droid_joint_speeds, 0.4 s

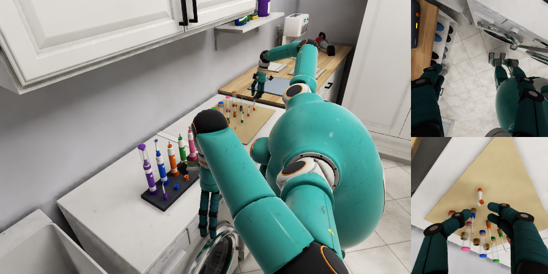R joints 76 122 -101 73 -40 64 10, 261 -718 112, 22 12 -97, -54 84 -2, 29, tips 0 -24 145, 12 23 146, -12 22 146. L joints 70 112 -20 136 -50 100 -34, 246 312 277, 0 1 -100, 0 -100 -1, 126, tips 0 75 145, 12 -74 147, -12 -74 147. Torso joints 466. Base. Camera 120 717 772, 27 -79 -55, -96 -27 -7

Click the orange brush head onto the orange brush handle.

[-0.01, -0.02, -0.03, 0.00, 0.01, -0.04, -0.01, 0.77, 0.000, 0.000, 0.000, 0.000, 0.000, 0.000, 0.000, 0.000, 0.000, 0.00, -0.01, 0.00, 0.00, 0.00, 0.00, 0.00, 0.00, 0.000, 0.000, 0.000, 0.000, 0.000, 0.000, 0.000, 0.000, 0.000, 0.000, 0.000, 0.000, 0.000]
